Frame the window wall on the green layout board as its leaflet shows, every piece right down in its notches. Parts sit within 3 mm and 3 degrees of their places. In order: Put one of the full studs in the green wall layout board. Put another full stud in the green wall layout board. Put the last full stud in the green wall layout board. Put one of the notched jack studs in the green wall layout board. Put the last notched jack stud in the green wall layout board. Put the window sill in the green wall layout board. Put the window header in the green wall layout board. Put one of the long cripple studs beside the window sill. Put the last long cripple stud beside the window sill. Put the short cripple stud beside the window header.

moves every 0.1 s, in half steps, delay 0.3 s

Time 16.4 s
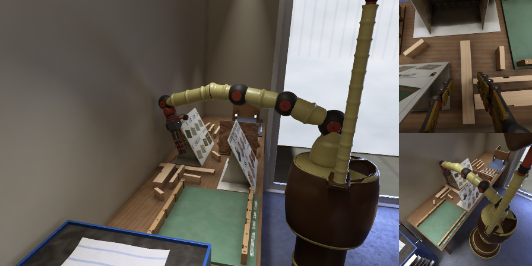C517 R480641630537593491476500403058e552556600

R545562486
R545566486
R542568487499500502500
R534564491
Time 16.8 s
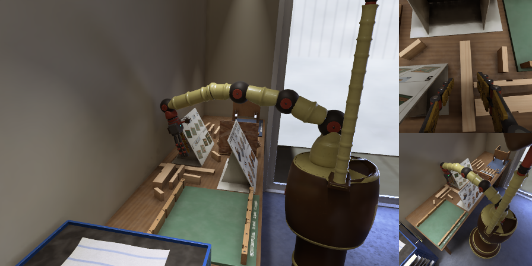C517 R483647629537593491476500403058e553553599

R522554494
R510542498
R503526499
R503516499
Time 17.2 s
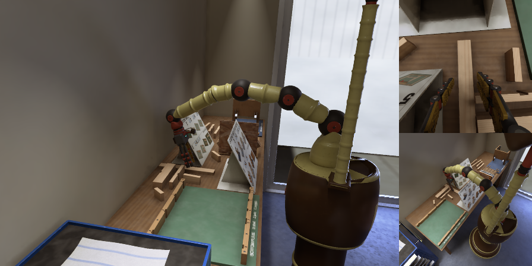C517 R490661627536593491475500403058e555550599

R504506500
hold
hold
R502496501502500501474
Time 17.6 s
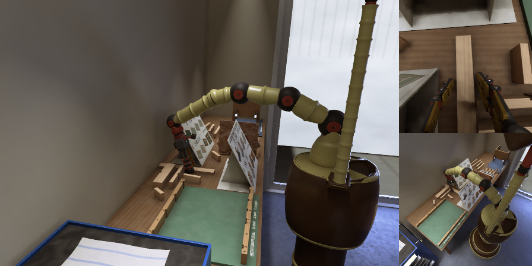C517 R491667627536593491475500403058e554554599

hold
hold
hold
hold
hold
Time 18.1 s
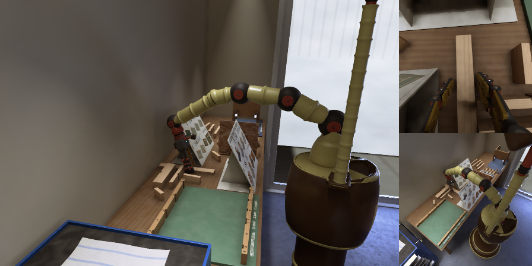C517 R491667627536593491475501403058e554554599

hold
hold
hold
hold
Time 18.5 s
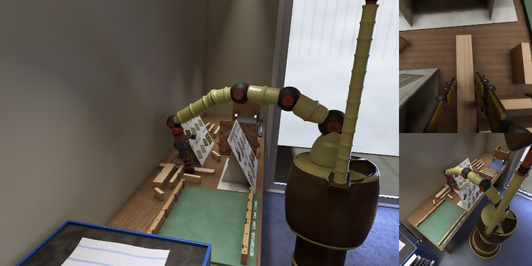C517 R491667627536593491476500403044e554554599

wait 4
R504496500
hold
hold
R506474502
R505452504
R504430506499500502500
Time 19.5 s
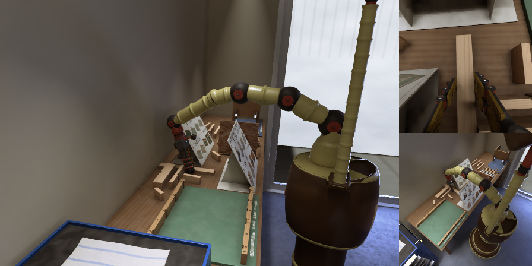C517 R491667627536593491475500403043e554554599

R506424502499500502500
R505410487504500512500
R505400467510498524500
R507402442512498533500
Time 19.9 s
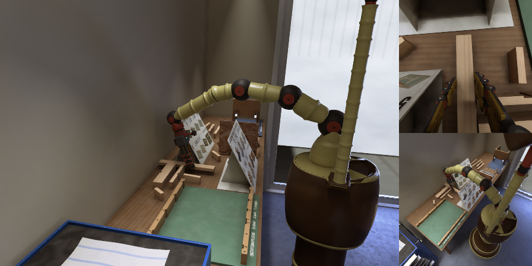C517 R491660627536593491476500403043e555549599

R510416424512498533500
R509432411508498534500
R507440405506496533500
R508448399505494535500
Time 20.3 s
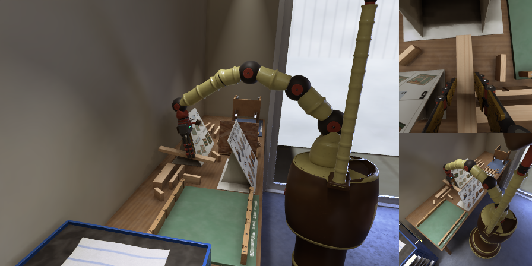C517 R492642622522598497476502403043e565525592

R509452395504492536500
R512456392502490536500
R513458391502486536500
R511464390503482534500
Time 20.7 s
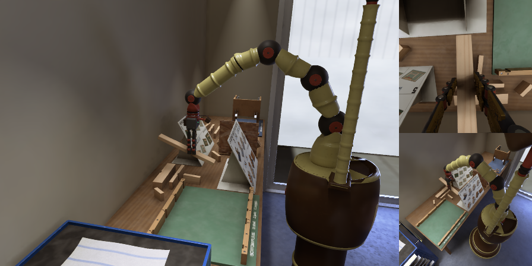C517 R493630602498600503478502403043e581503579

R510466389503480534500
R509470391501480533500
R511474390499480534500
R511476390499478534500
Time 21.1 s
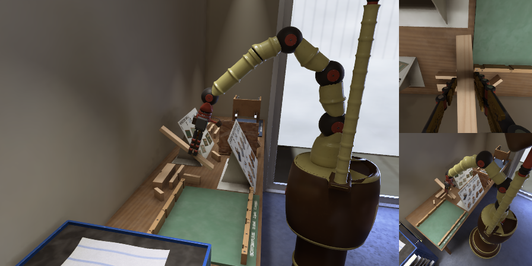C517 R496622577469595505488501401043e601490564

R511478390499478534500
R511482392497476533500
R511486392495476533500
R510488394491474531500
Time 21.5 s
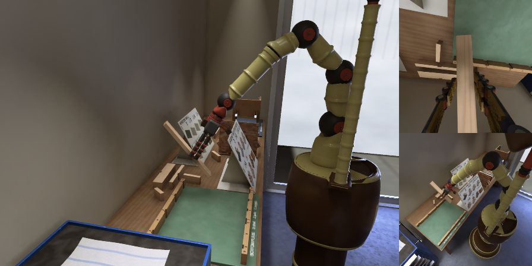C517 R498618558449586500500500400043e610487559

R511490396488470528500
R512494403489468526500
R513498408489468526500
R512500410489468526500
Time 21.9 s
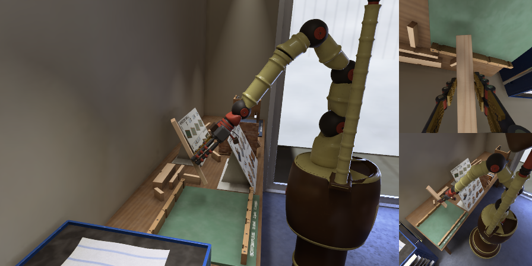C517 R500615535430570487518499402043e615486554

R511504411487468525500
R511512411488470528500
R510524413488472528500
R507542436491480522500
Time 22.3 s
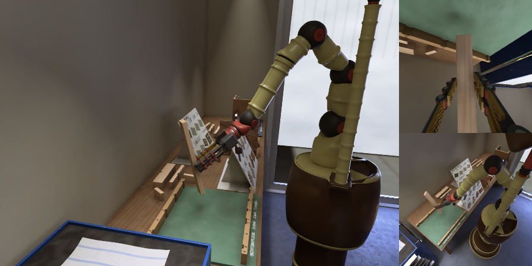C517 R502615518424558469536498407043e612488551

R505556463493488517500
R504560486
R501554498
R501538503
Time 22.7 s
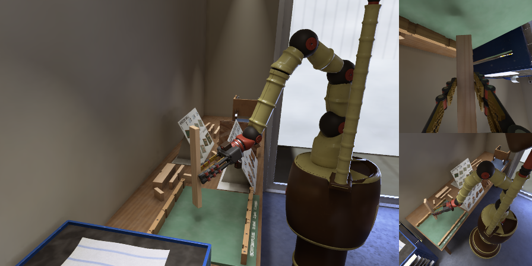C517 R503620502423541452553499415043e602497547

R503526503
R502510501
Re454498490
hold
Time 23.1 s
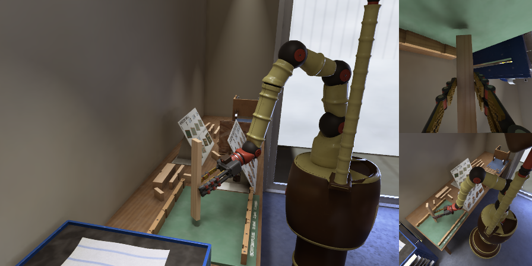C517 R503631500422538449555500416043e593507544

R504498502
hold
R504498502
R501502503
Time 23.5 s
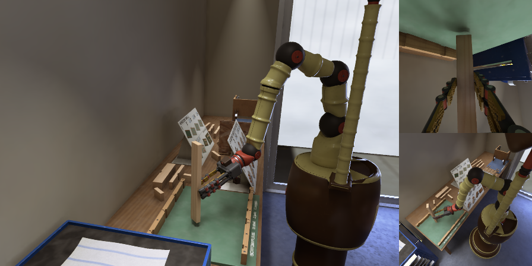C517 R503633500422538450554500416043e591508544

R499506502499500502500
R499508502
R502508501497500501500
R502506501
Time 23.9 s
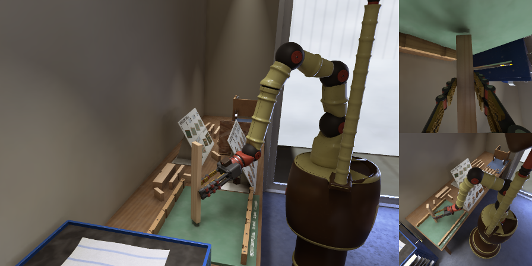C517 R503634500422538450554500416043e590508544

R502506501
R502506501
R504506502
R504506502
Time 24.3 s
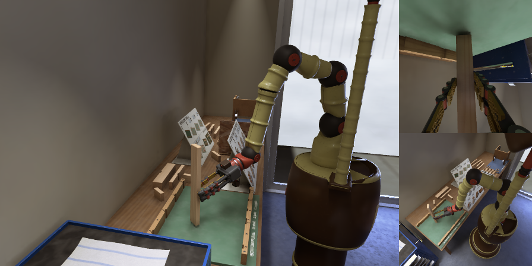C517 R503636500422537449554500416043e588511543

R504506502
R504506502
R502496501
hold
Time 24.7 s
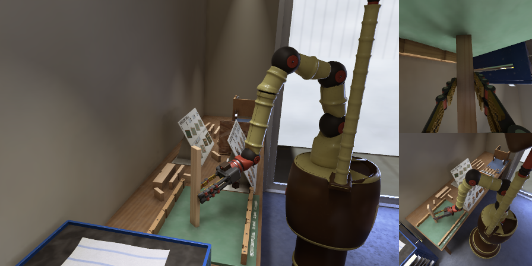C517 R503638500422537449554500416043e587512543

hold
hold
hold
hold
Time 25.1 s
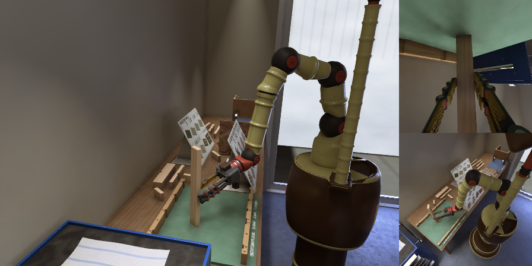C517 R503638500422537449554500416043e587513543

R504496502500500500540
R504496502500500500540
R504496502500500500540
R502496501500500500540
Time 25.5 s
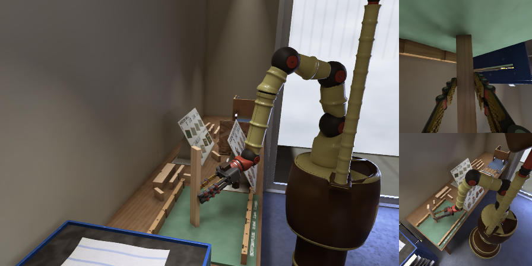C517 R503638500422537449554500416043e587513543

R502496501500500500540
R502496501500500500535
hold
hold
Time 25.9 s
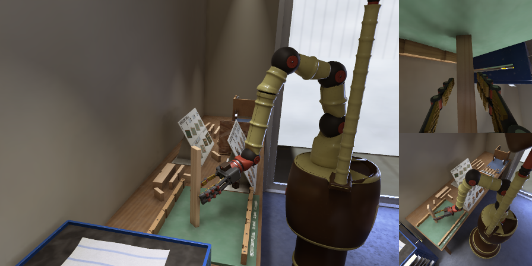C517 R503638500422537449554500416062e587512543

hold
hold
R502494501502494501500
R501492503504484500500
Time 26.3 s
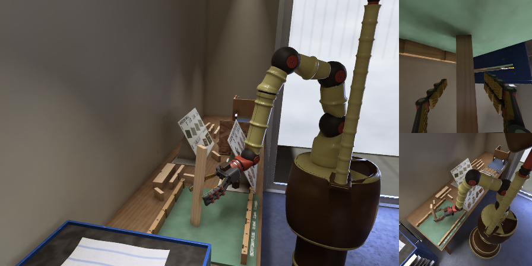C517 R503638500422537449554499416093e587512543

R500492504507474499500
R500490506510468498500
R498488506512464498500
R498488506512462498500
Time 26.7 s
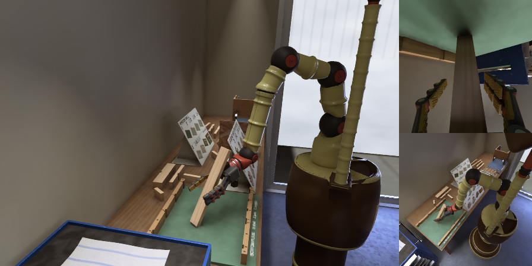C517 R503638500427539443562502422093e586512547

R498490506510462498500
R498490506510462498500
R498490504510464496500
R496490505512464496500
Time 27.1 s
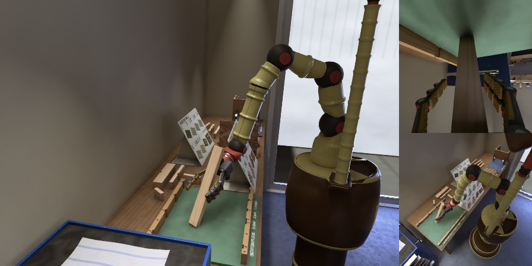C517 R502636501442543431578506438093e584510552

R497490503512464498500
R496488505510462498500
R497488503510462498500
R496488505510464496500
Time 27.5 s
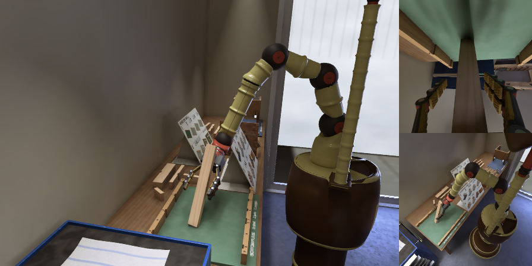C517 R500635501461550422591508460093e580509557

R497490503510464498500
R497490503512464498500
R497490503512462498500
R496488500512462498500
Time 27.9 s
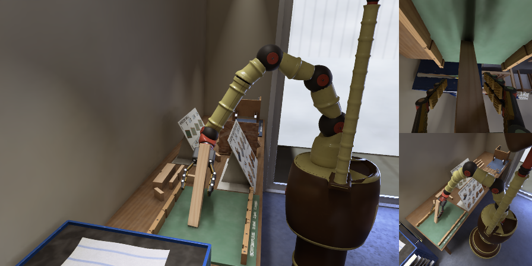C517 R499633502483556419599508485093e575510559

R496488500510464498500
R496488500510464498500
R495490502510464498500
R496490500512464498500
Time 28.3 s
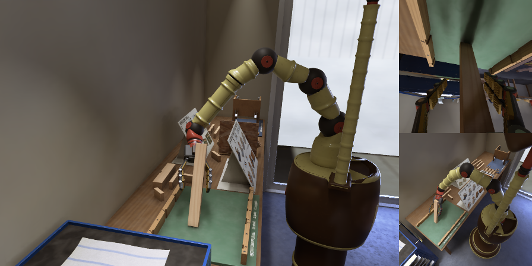C517 R498632502508563423599507516092e568514558

R497490501512466498500
R497488501510468498500
R497490501508472497500
R497492501505480498500
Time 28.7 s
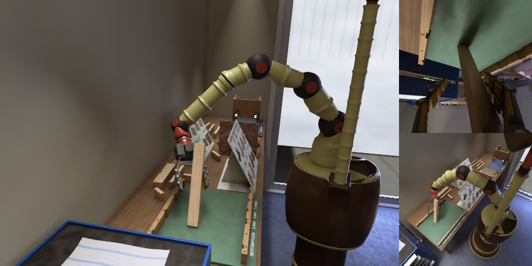C517 R496631502525568431593504537093e564519556

R500496500503488499500
hold
hold
R504494502
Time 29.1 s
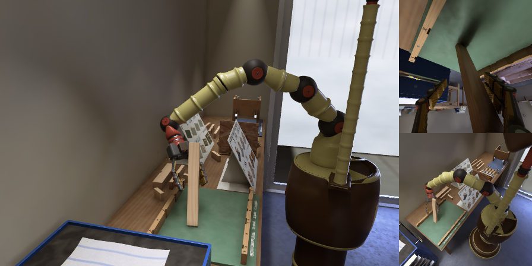C517 R495630502538570440584500554093e559525552

hold
hold
hold
R503496493506500502500
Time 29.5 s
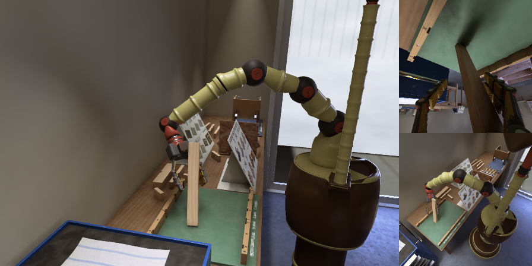C517 R495629502538570440584500554093e559525552

R504496486510500502500
R504494480513500501500
R502494479515500500500
R502494479517500501500
R502496479515500500500
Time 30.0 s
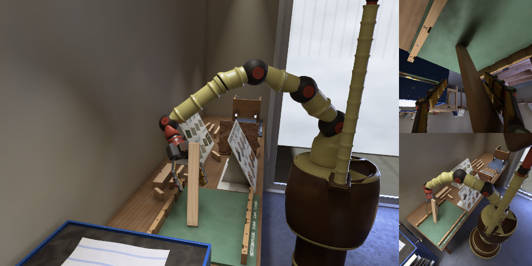C517 R495629500538573443584498554093e559524550

R502496484513500501500
R504496486511498500500
R503496488510498502500
R504498491508500501500
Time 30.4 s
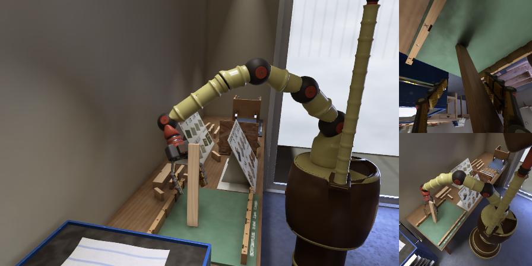C517 R495629495538579452584492554093e561523545

R504496491506500500500
R504496495504500500500
R502496496
R503496499502500501500
